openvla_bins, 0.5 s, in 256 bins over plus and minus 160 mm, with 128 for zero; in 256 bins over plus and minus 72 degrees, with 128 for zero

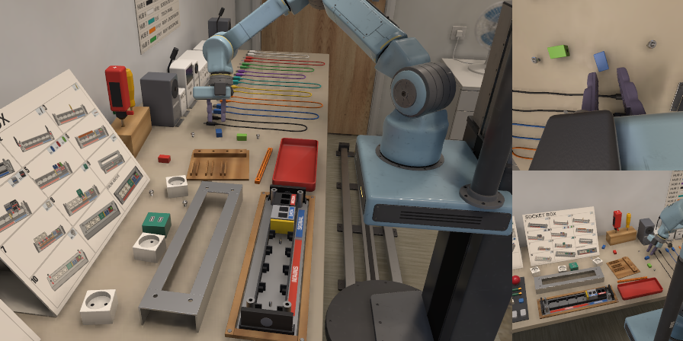R -100 -151 1285, 1 100 4, -100 1 -3, 26. Base. Camera 1405, 1 -87 -50

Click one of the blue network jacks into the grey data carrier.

129 131 132 124 119 122 91 128 128 128
